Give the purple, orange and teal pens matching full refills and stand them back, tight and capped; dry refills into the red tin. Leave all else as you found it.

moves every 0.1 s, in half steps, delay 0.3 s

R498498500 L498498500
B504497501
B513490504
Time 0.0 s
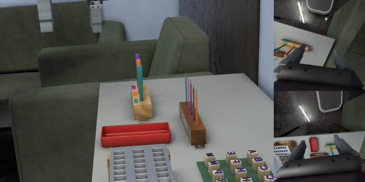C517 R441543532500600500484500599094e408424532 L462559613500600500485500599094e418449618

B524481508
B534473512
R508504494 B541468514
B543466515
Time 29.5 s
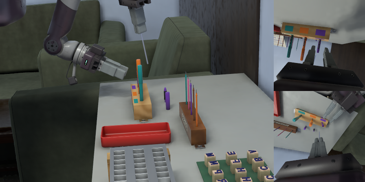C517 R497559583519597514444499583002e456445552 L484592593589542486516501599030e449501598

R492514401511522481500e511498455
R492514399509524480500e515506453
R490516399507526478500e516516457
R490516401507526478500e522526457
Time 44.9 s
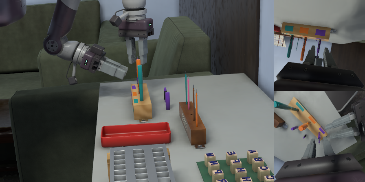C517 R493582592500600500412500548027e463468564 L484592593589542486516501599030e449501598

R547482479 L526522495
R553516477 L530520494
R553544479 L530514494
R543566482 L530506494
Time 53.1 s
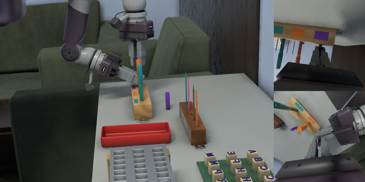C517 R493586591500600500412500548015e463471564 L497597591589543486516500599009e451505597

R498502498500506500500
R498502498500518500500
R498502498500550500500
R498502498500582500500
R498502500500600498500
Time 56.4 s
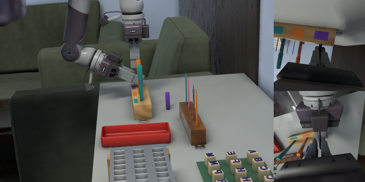C517 R492587590500600500501500600015e463471564 L497597590589543486516499599009e451505597

R499498516
R487500513
R480498505
R478498503
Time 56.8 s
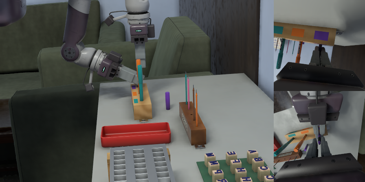C517 R495587591500600500502500600015e464473564 L497597591589543486516500599009e451505597

R480498501
R488498491
R497498484
R507498484
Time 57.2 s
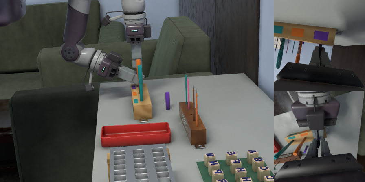C517 R492587592500600500502500600015e462472566 L497597591589542486515500599009e451505597

R516498495
R520498497
R518498499
R510498507
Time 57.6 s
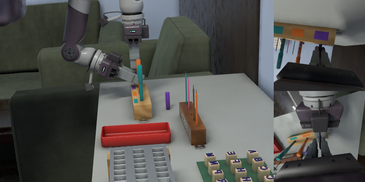C517 R492587590500600500501500600015e463471564 L497597590589543486516499599009e451504597

R499498516
R487500513
R480498505
R478498503
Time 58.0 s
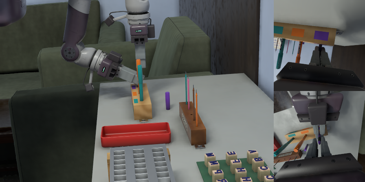C517 R495587591500600500502500600015e464473564 L497597591589543486516500599009e451505597

R480498501
R486498491
R497498484
R509498486
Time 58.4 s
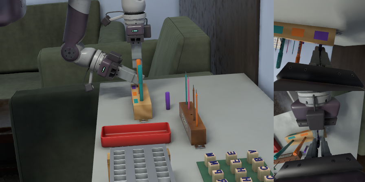C517 R492587592500600500502500600015e462472565 L497597591589542486515500599009e451505597

R516498493
R520500497
R518500497 L498498500498500498500
R502498502
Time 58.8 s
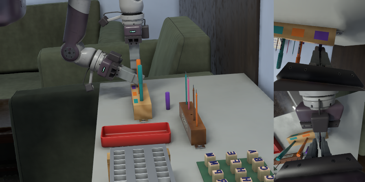C517 R492587590500600500501500600015e463471564 L497597590589543486516499599009e451504597

R486498507
R486498505
R494498502
hold
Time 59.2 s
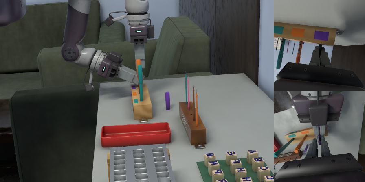C517 R494587591500600500502500600015e464472564 L497597591590542486516500599009e451505597

R500498500500500500485
hold
hold
hold
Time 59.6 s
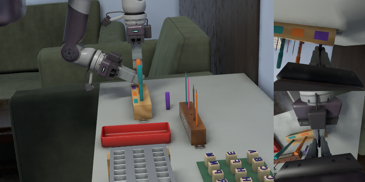C517 R493587591500600500502500600013e463472565 L497597591590542486516500599009e451505597

R498498500500502500500
R498498500500514500500
R498498500500530500500
R498498500500548500500
R498498500500558500500
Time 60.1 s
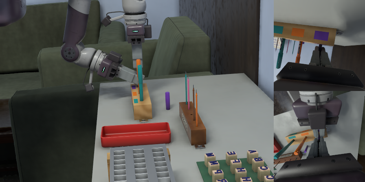C517 R493587591500600500504500600008e463472565 L497597591590542486516500599009e451505597

R498498500502558500500
R498498500502556498500
R498498500500544498500
R500498500500530500500
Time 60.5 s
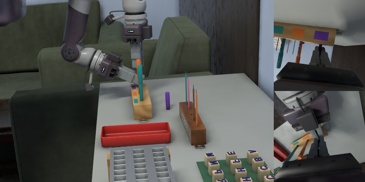C517 R493587591500600500539501592008e463472564 L497597591590542485516500599009e451505597

R500498500500516500500
hold
hold
R498498500502500500522
